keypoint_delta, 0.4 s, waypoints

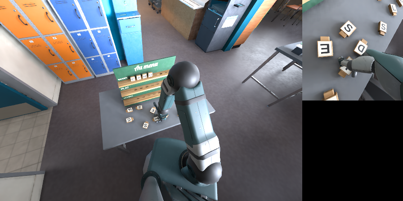R 43 821 311, -58 80 -17, 77 60 22, 0, tips 67 50 108, 20 42 64, 5 40 112. Base. Head 16 58. Camera 828, 0 84 54, 100 0 0

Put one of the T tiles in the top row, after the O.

R500501500t484513502i501499499m500504503 B500500500 E499500
